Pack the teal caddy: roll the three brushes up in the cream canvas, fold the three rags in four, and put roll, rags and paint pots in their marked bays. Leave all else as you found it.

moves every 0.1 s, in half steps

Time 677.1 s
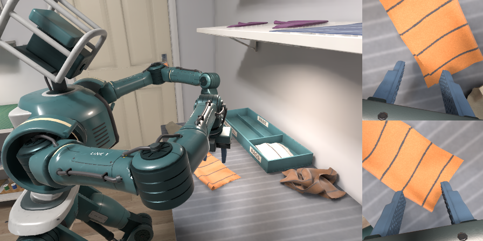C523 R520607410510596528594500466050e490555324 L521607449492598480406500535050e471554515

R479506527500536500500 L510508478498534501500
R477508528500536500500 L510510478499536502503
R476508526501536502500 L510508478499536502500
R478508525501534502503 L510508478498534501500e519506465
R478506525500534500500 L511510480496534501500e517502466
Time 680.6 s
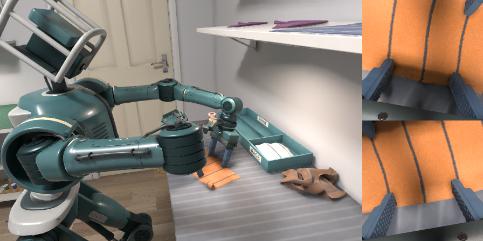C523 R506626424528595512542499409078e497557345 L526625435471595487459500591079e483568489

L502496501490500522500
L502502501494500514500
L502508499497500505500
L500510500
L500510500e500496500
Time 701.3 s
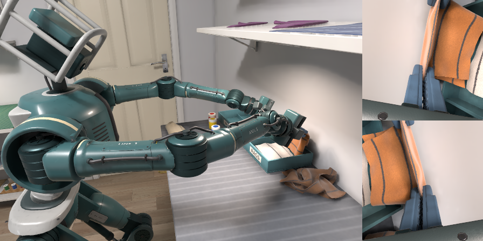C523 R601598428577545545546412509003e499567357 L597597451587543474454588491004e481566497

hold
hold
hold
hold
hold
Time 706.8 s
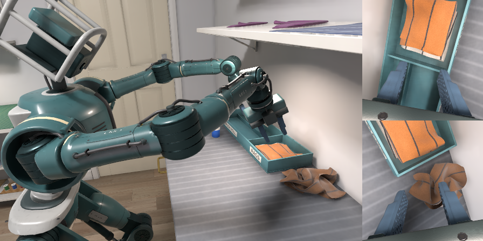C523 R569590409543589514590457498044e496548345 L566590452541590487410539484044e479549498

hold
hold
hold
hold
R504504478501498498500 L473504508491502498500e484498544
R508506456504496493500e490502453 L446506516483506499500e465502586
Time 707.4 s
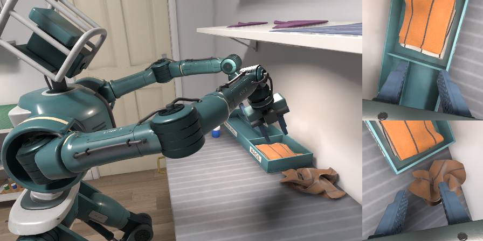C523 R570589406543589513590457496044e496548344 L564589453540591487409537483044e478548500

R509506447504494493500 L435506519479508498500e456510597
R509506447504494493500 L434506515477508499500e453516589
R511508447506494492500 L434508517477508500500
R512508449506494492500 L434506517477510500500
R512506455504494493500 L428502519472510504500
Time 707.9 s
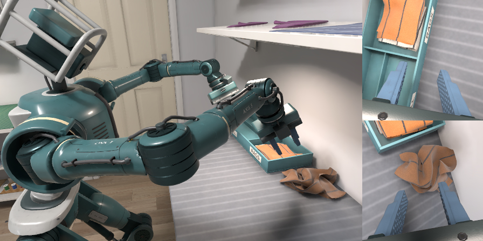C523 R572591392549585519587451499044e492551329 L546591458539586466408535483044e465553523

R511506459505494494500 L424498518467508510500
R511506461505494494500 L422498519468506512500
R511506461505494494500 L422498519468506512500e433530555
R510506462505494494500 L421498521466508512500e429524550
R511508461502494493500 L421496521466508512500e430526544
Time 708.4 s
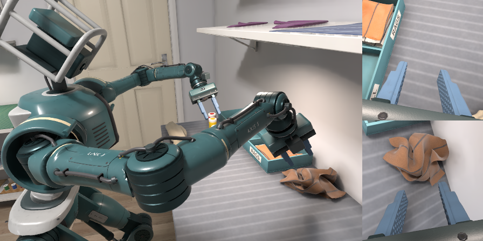C523 R575593381552582526584446502044e488555320 L525591464528574439404520480044e447561539

R511508461502494493500 L423496521466508512500
R511506461505496494500 L423496521468508512492
R512506463505496494500 L428496519472506510500
R513508467504496493500 L436494515478502509487
R513510467504498493500e489506483 L439494514479502508500
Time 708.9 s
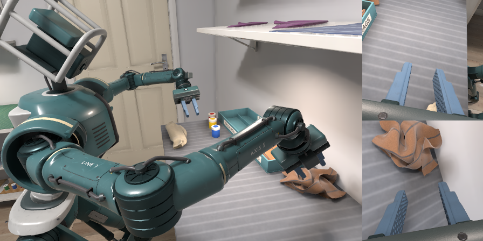C523 R579595371555577531580441504044e485559314 L506590469519557420402506481028e428567548

R511508467505498494500 L445494512481502508500
R507504481 L467498508487502506500
hold
L500500500
hold
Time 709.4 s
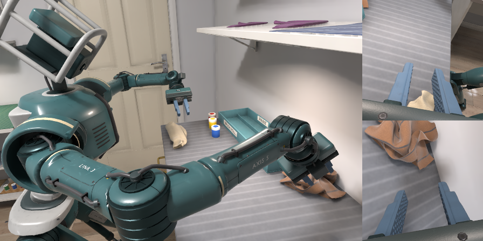C523 R580597367557575533579439504044e483560312 L498589471516549414402500482028e420568549

hold
hold
hold
R498500501
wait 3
R507504504509512503500
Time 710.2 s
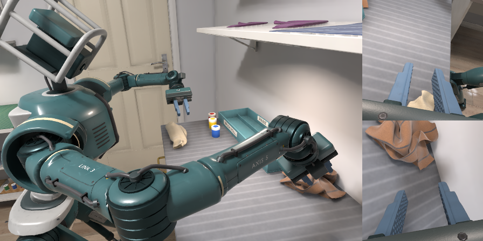C523 R580597367557575533579439504044e483560312 L498589471516550415402500482028e420568549

R514510511517522508500
R516514512519524509500
R517512509519524509497
R515512510521526508500
R515512510521526508500
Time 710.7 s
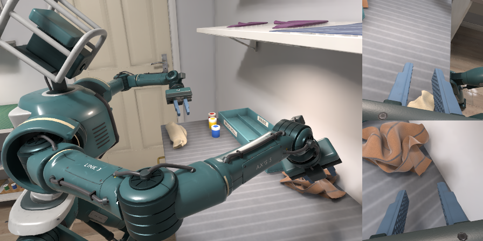C523 R584599369558574534581446478041e486562315 L498589471516550415402500482028e420568549

R515512510519524509500
R515512510520524511500
R515514510522524510500
R515512510521526508500
R515512510519526509500
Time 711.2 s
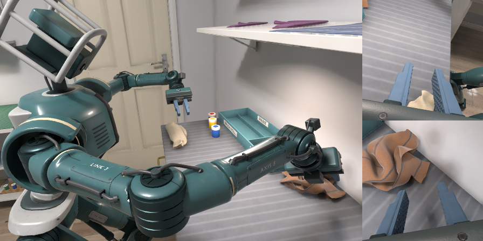C523 R588603373560572534575462447041e488564319 L498589471515550415402500482028e420568549

R515512510519524509497
R515512510519524509497e509502516
R517512509519524509500e507502517
R515512510521524508500e508504519
R515514510521526508500
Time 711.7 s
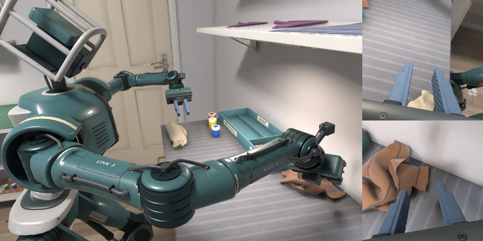C523 R593607375562571533563480425038e491565324 L498589471515550415402500482028e420568549

R515510510519526509500
R515514510519524509500
R521528508522524510500
R526540511522524510500
R529542512522524510500
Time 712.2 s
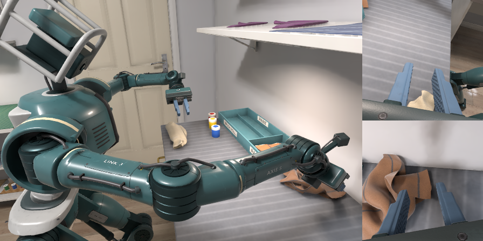C523 R598613378564570532543501410038e494569331 L498589471516550415402500482028e420568549

R526542511520522511500
R519536507512514507500
R512528505
R509522503
R507522502
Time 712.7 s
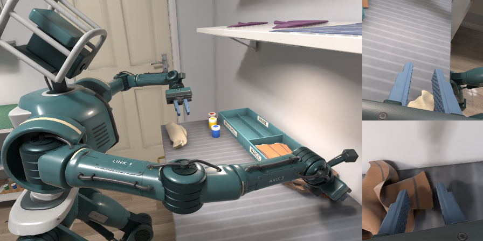C523 R603621380563570532533513406038e497575341 L498589471516550415402500482028e420568549

R505514503
R502504499
hold
hold
hold
R500500500500500500493
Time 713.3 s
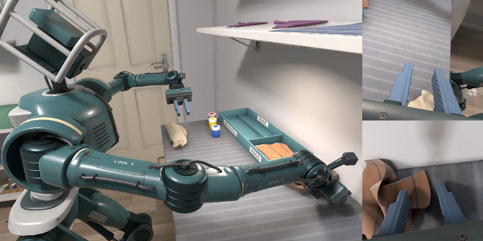C523 R603624380563570532533512406038e497576342 L498589471515550415402500482028e420568549

hold
hold
hold
R501500502500500500493
hold
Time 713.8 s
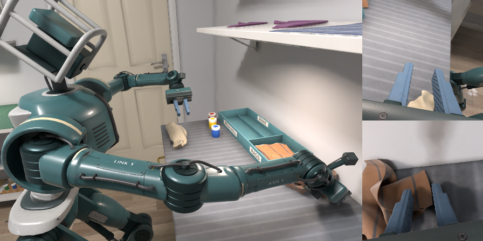C523 R604624380563570532533512406024e497576342 L498589471515550415402500482028e420568549

hold
R500498500500500500490
R500498500500500500490
hold
R498500501500500500503
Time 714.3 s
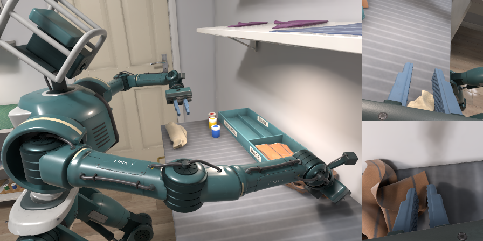C523 R604623381563570532533512406014e497576342 L498589471515550415402500482028e420568549

R498500501500500500496
R501500502
hold
hold
R500500500500500500490
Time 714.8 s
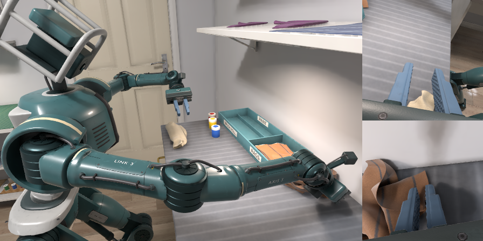C523 R603623381563570532533512406010e497576342 L498589471515550415402500482028e420568549

hold
hold
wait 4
R501500502
hold
hold
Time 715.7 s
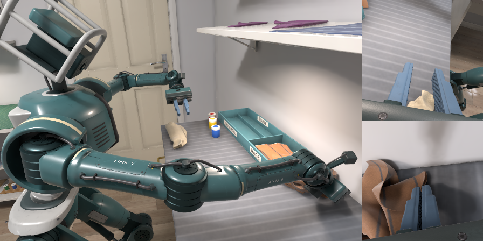C523 R604623381564570532533512406002e497576343 L498589471515550415402500482028e420568549

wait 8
R498498499
R495488497
R492478494
R491472492
R491470492e496478478
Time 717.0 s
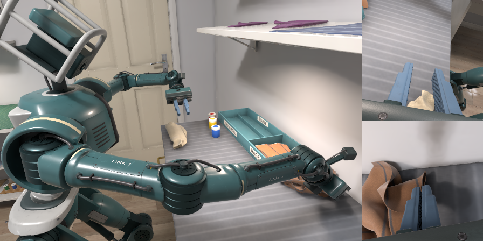C523 R602620380564570532533512406002e496574339 L498589471515550415402500482028e420568549

R491470492e496478478
R489468493500498500500e493480477
R479460494494492495500
R467448495489488491500
R462444497487486491500
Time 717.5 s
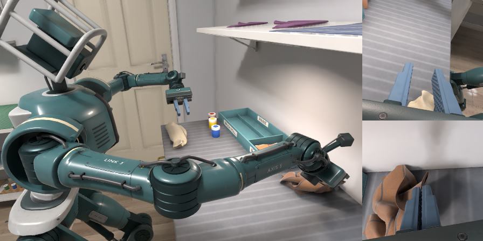C523 R597609378565569532538507408002e493567329 L498589471515550415402500482028e420568549

R462444497485484492500
R462444497485484492500
R462446497486484489500
R459452502484480488500e477472465
R456460505480476487500e478474469
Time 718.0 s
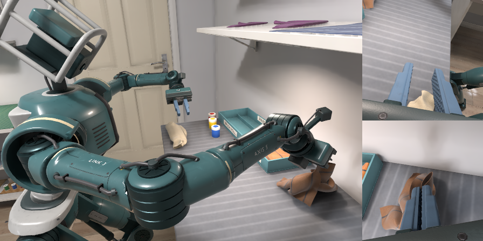C523 R587595377566568532550492414002e487559318 L498589471515549414402500482028e420568549

R454466505480474487500e479480471
R454468505480474487500
R454466507479474485500
R454466507479474485500
R452468508479476485500
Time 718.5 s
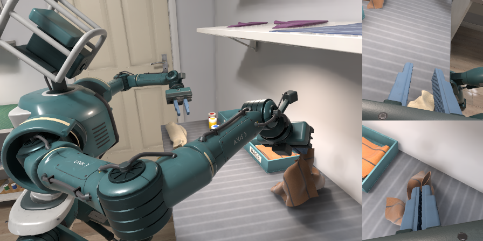C523 R573584379567566535568467434002e481555310 L498589471515549414402500482028e420568549

R454466505479476485500
R454466505478474488500
R453466510478474488500
R453466518480474487500
R452464527482472489500e488480493
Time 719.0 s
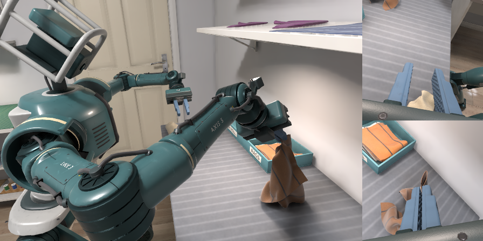C523 R560575382566565538575447461002e476552305 L498589471515550415402500482028e420568549

R451460531482470489500
R449462534482470489500
R449462534483470491500
R449462534483470491500
R449462534482470489500
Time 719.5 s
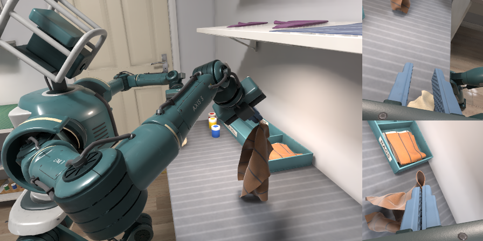C523 R547564391561565545576435493002e474547305 L498589471515550415402500482028e420568549

R451462531482470489500
R451462531483470491500
R449464534483470491500
R450468544482470489500e506470519
R451470554484472488500e510466526
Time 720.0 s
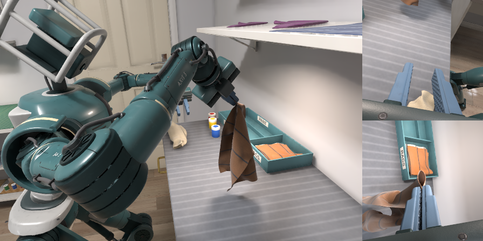C523 R533554401554568550566429525002e474541308 L498589471515550415402500482028e420568549

R451472558484472488500e514468533
R449472559482470489500e515470535
R451474558482470489500e514468540
R452474556485472490500
R461482545492480494500
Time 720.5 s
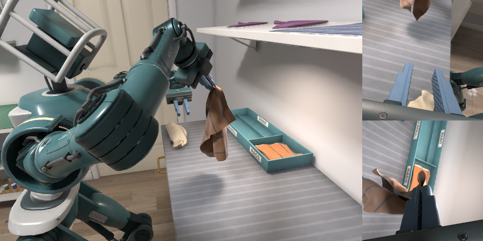C523 R519547417547571553548429552002e478532318 L498589471515550415402500482028e420568549

R472488533498488499500
R477492528500492500500 L500500500
R480494525500494500500
R487498514
R495498506
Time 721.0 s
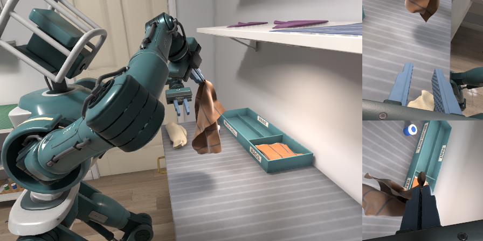C523 R513544424543571555543430556002e480529323 L498589471515550415402500482028e420568549

hold
R500500500
hold
hold
hold
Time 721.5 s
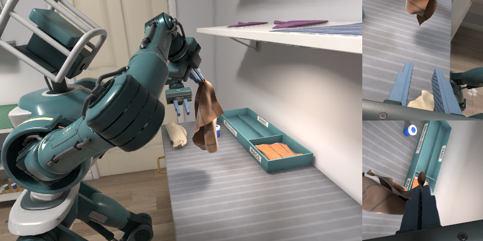C523 R513544424543571556543429556002e480529323 L498589471515550415402500482028e420568549

R501500498
hold
hold
hold
hold
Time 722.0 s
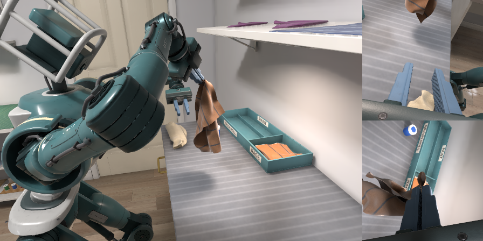C523 R513544424543571556543430556002e480529323 L498589471515550415402500482028e420568549

hold
hold
hold
hold
hold
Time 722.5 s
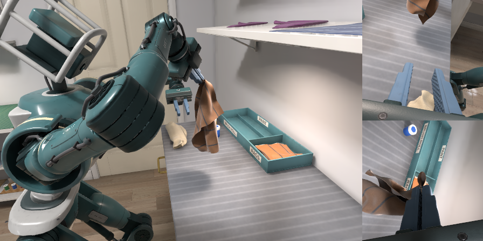C523 R513544424543571556543430556002e480529323 L498589471515550415402500482028e420568549

hold
hold
hold
hold
hold
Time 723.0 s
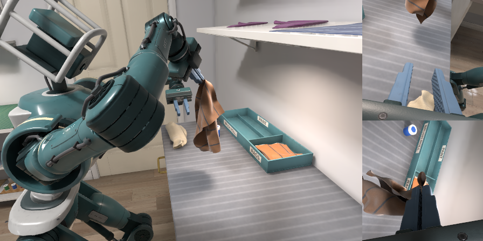C523 R513544424543571556543430556002e480529323 L498589471515550415402500482028e420568549

hold
hold
hold
hold
hold
